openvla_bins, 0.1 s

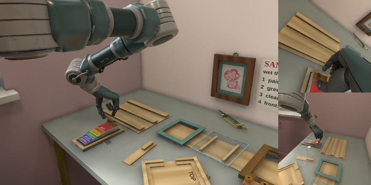R -122 87 865, 3 94 34, 85 -20 49, 13, tips 15 27 124, 15 67 125, 6 44 74, -10 40 66, -21 39 60. Base. Camera 449, -4 -94 -35

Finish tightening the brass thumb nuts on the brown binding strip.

128 128 128 128 128 128 35 128 128 128 128 128 128 128 128 128 128 128 128 128 128 128 128 128 128
